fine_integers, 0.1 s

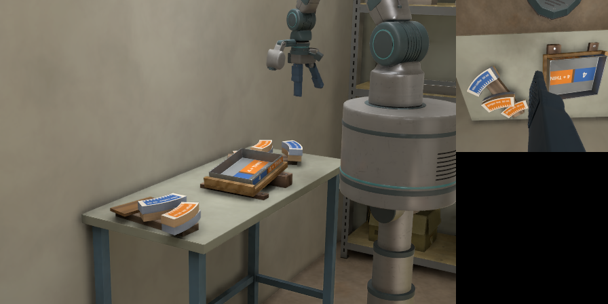R 485 -63 314, 0 0 -100, 0 100 0, 90. Camera -1168 1606 704, 75 -61 -25, -63 -77 1
48549,-6313,31444,3,-31392,-8,9000

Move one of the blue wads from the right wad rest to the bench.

48599,-6287,29320,2,-31405,-4,9000
